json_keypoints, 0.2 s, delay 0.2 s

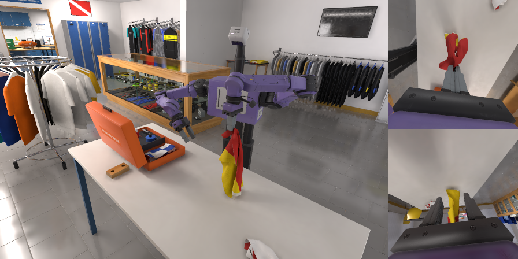R 432 -116 218, 6 64 -77, -100 9 0, 50. L 488 141 369, 0 0 -100, 97 -24 0, 4. Base. Camera 1385 456 776, -79 -45 -41, -51 86 2
{"right": {"points": [425.0, -192.8, 309.9, 466.9, -118.9, 218.2, 397.3, -112.8, 218.0]}, "left": {"points": [488.1, 140.9, 489.1, 499.8, 138.5, 369.1, 476.7, 144.2, 369.1]}, "base": [0.0, 0.0, 0.000]}

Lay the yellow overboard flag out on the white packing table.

{"right": {"points": [425.1, -192.5, 309.9, 467.0, -118.6, 218.2, 397.4, -112.5, 218.0]}, "left": {"points": [479.2, 108.2, 501.3, 492.1, 104.5, 381.3, 466.7, 111.2, 381.3]}}
